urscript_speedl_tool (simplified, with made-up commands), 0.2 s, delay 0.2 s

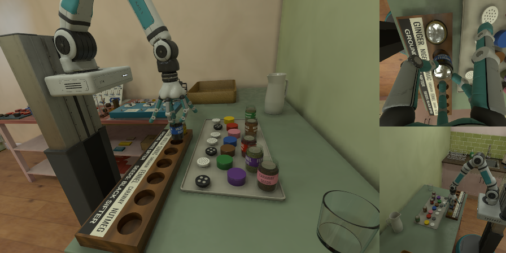R -80 245 656, 1 100 0, 34 0 -94, 40, tips 0 -27 144, 99 -32 141, 16 23 145, -18 24 145, -95 -31 143. Base. Camera 390, -4 40 92, 100 9 0

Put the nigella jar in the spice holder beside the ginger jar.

speedl(in_tool([-0.003, 0.000, 0.001, 0.00, -0.01, -0.01]), a=5)
rq_move(214)
set_thumb([0.000, 0.000, 0.000])
set_index([0.000, 0.000, 0.000])
set_middle([0.000, 0.000, 0.000])
set_ring([0.000, 0.000, 0.000])
set_little([0.000, 0.000, 0.000])
set_base([0.000, 0.000, 0.00])
